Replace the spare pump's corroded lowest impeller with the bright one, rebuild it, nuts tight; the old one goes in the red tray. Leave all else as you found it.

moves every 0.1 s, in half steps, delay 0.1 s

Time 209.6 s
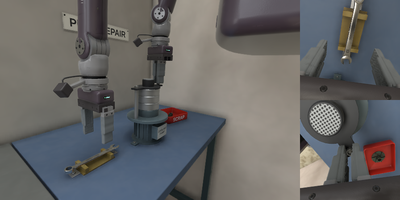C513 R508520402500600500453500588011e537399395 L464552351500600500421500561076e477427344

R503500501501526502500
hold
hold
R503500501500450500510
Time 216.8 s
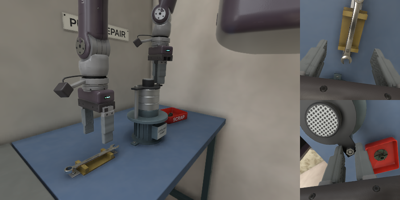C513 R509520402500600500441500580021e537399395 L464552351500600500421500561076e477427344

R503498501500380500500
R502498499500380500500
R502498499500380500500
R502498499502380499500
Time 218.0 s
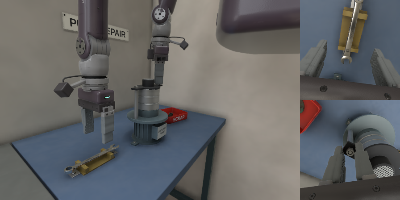C513 R509521402500600500518500402021e537399395 L464552351500600500421500561076e477427344

R503498501501380502500
R502498499503380501500
R502498499502380499500
R502498499502380499500
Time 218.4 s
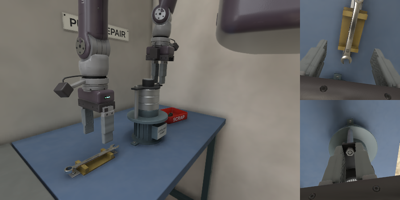C513 R509521402500600500588500453021e537399395 L464552351500600500421500561076e477427344

R503500501500380500500
R503500501500380500500
R502498499500380500500
R502498499500388500500
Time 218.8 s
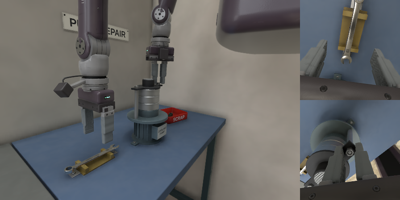C513 R509521402500600500592500539021e537399395 L464552351500600500421500561076e477427344

R502498499501430502500
R504498500501474502500
hold
hold
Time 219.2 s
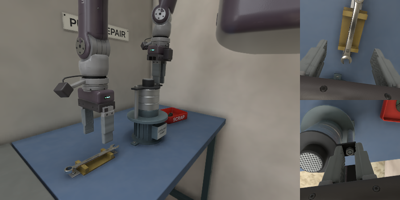C513 R509521402500600500558500581021e537399395 L464552351500600500421500561076e477427344

R500500500500506500488
R500500500500520500500
R502498499500558500500
R503498501500596500500
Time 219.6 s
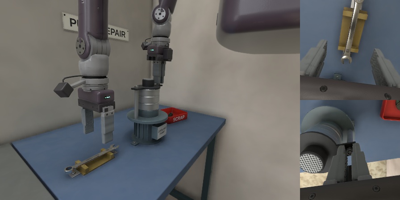C513 R509521402500600500563500577012e537399395 L464552351500600500421500561076e477427344

R503498501498614501500
R503498501498620501496
R503498501500620500500
R503498501500618500500
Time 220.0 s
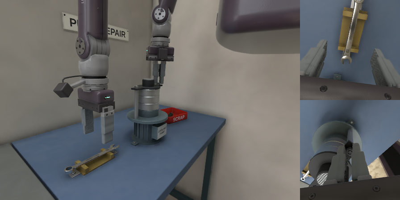C513 R509521402500600500600500510012e537399395 L464552351500600500421500561076e477427344

R503498501498618501500
R503498501498618501500
R503498501500620500500
R503498501500620500500
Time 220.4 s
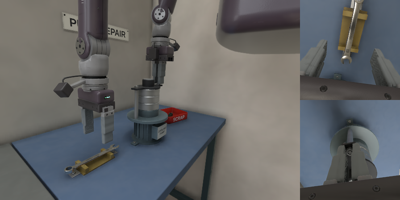C513 R508521402500600500570500429012e537399395 L464552351500600500421500561076e477427344

R503498501498620501500
R503498501498618501500
R503498501500618500500
R503498501500620500500
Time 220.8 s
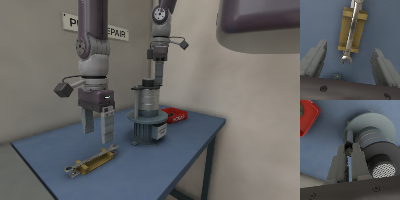C513 R509521402500600500489500401012e537400395 L464552351500600500421500561076e477427344

R503498501500620500500
R503498501498618501500
R503498501499618503500
R502498499499618503500
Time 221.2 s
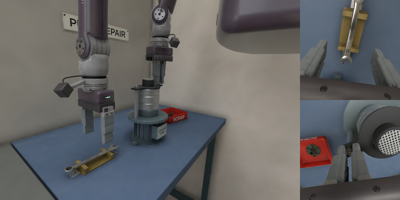C513 R509521402500600500416500446012e537400395 L464552351500600500421500561076e477427344

R503498501498618501500
R503498501498618501500
R503498501501620502500
R503498501501620502500
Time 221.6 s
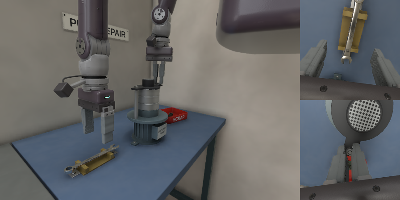C513 R509521402500600500405500530012e537400395 L464552351500600500421500561076e477427344

R503498501499618503500
R502498499498610501500
R503498501500570500500
hold
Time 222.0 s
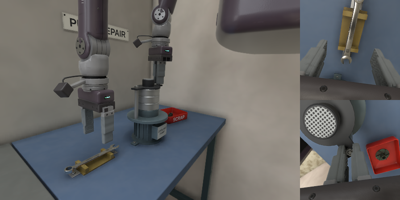C513 R509521402500600500462500592012e537400395 L464552351500600500421500561076e477427344

R503498501500504500500
hold
hold
R502498499500450500510 L500504500500502500460
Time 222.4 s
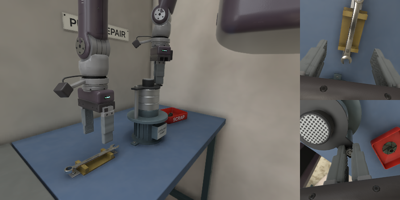C513 R509521402500600500472500596012e537400395 L464552351500600500421500561076e477427344

R502498499502402499509 L497510499500506500460
R502498499502382499500e501500497 L497526499500506500469e487526505
R502498499500380500500 L500540500
R503500501500380500500 L503554498
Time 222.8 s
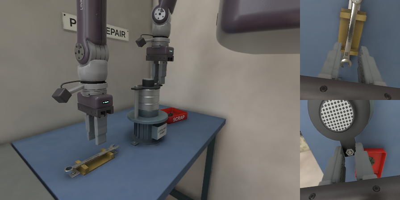C513 R509521402500600500417500556021e537400395 L464556351500600500423500564030e475430344

R503500501500380500500 L502556499
R502498499500380500500 L502544499
R502498499500380500500 L502528499
R504498500502380499500 L502512499
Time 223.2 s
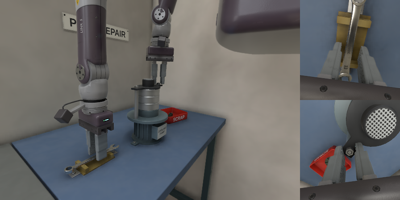C513 R508521402500600500404500471021e537400395 L464567351500600500423500564030e474441345

R504498500502380499500 L502502499
R502498499500380500500
R502500499500380500500
R503500501502380499500
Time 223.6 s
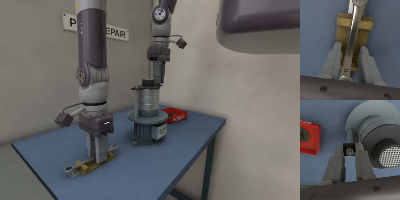C513 R509521402500600500463500407021e537400395 L464568351500600500423500564030e474442345

R503498501502380499500
R502498499500380500500
R502498499500380500500
R503498501502380499500
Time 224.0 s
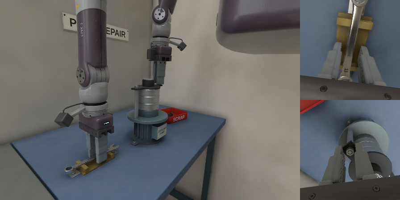C513 R508521402500600500550500413021e537400395 L464568351500600500423500564030e474442345

R503498501502380499500
R502498499500380500500
R502498499500380500500
R502500499501380502500
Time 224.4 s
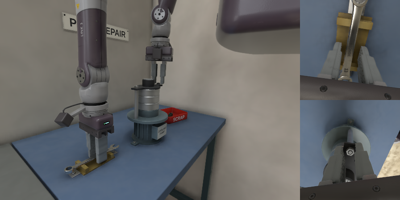C513 R508521402500600500599500485021e537400395 L464568351500600500423500564030e474442345

R502500499501380502500
R504498500502380499500
R503498501502388499500
R502498499500430500500
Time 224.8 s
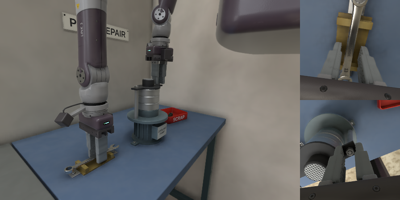C513 R509521402500600500574500567021e537400395 L464568351500600500423500564030e474442345

R502498499500474500500
hold
hold
R503498501498508501479
